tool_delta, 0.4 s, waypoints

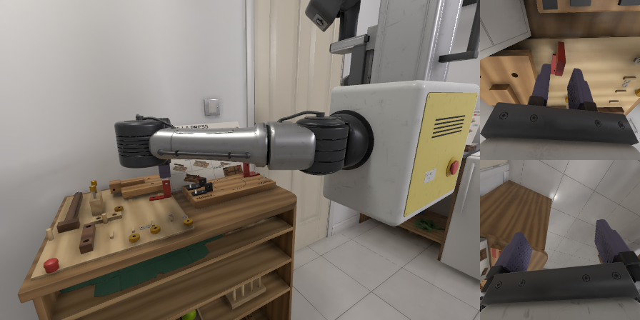R 510 98 1048, 0 100 0, 91 0 -41, 94. L -294 258 790, 1 100 0, 32 0 -95, 28. Base. Camera 367, -1 26 97, 100 2 0

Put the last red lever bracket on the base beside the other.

R500500500 L500500557500500500500 B500500500
